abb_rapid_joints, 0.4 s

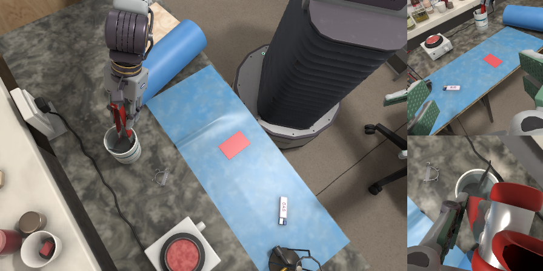R joints -29 102 27 92 -88 65 22, 602 -601 173, 38 -9 -92, -23 -97 0, 30. L joints 52 38 -36 115 -92 68 -12, 549 6 287, 23 -83 -50, -95 -30 6, 112. Torso joints 214. Camera 859 -396 847, -34 0 -94, -19 98 7
T_ROB_R: MoveAbsJ [-29.1,102.5,26.9,91.6,-88.0,65.2,22.3], vmax, fine, tool0;
T_ROB_R: g_MoveTo 29.6;
T_ROB_L: MoveAbsJ [52.1,38.4,-36.1,115.1,-91.9,67.6,-11.7], vmax, fine, tool0;
T_ROB_L: g_MoveTo 112.0;
Set_torso [214.1];

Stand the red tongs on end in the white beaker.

T_ROB_R: MoveAbsJ [-28.8,102.2,26.8,91.9,-88.4,65.1,22.5], vmax, fine, tool0;
T_ROB_R: g_MoveTo 84.7;
